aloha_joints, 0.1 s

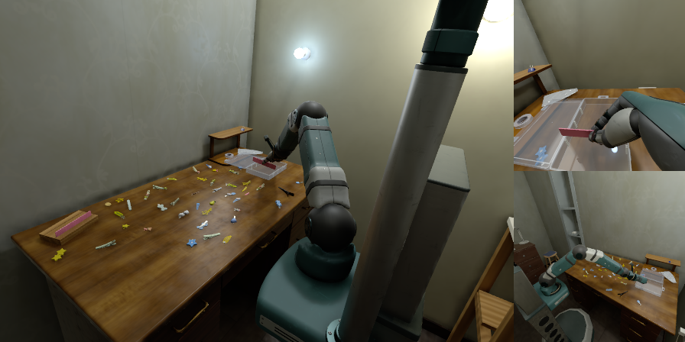R joints 51 49 82 -5 66, 567 -567 819, 74 -4 -67, -14 -99 -9, 0, tips 14 39 125, 17 52 126, 5 41 64. Torso joints 484. Base. Camera -67 573 1342, 47 -79 -41, -84 -54 8
[0.889, 0.851, 1.437, -0.083, 1.146, 0.00, 0.014, 0.039, 0.125, 0.017, 0.052, 0.126, 0.005, 0.041, 0.064, 0.484, 0.000, 0.000, 0.000]

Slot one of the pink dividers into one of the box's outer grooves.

[0.890, 0.860, 1.435, -0.089, 1.145, 0.00, 0.015, 0.043, 0.124, 0.017, 0.049, 0.125, 0.005, 0.040, 0.064, 0.484, 0.000, 0.000, 0.000]
